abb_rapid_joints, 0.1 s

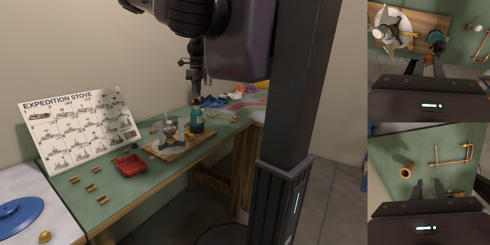R joints 113 44 -129 88 -69 17 34, 537 -305 221, 0 0 -100, -99 -13 0, 28. L joints 108 4 -108 108 -69 12 28, 354 -45 228, 0 1 -100, 24 -97 -1, 21. Torso joints 839. Base. Camera -323 558 434, 74 -57 -36, -62 -79 -4
T_ROB_R: MoveAbsJ [113.3,44.2,-128.7,87.5,-68.5,17.1,33.6], vmax, fine, tool0;
T_ROB_R: g_MoveTo 27.8;
T_ROB_L: MoveAbsJ [108.4,3.8,-107.8,108.4,-69.0,12.3,28.0], vmax, fine, tool0;
T_ROB_L: g_MoveTo 20.7;
Set_torso [838.9];
Set_base [0.0,0.0,0.0];

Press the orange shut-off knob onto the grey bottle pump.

T_ROB_R: MoveAbsJ [113.4,44.1,-128.6,87.5,-68.7,17.2,33.7], vmax, fine, tool0;
T_ROB_L: MoveAbsJ [109.0,-1.5,-107.6,104.2,-68.0,14.0,29.5], vmax, fine, tool0;
T_ROB_L: g_MoveTo 0.4;
Set_torso [837.9];
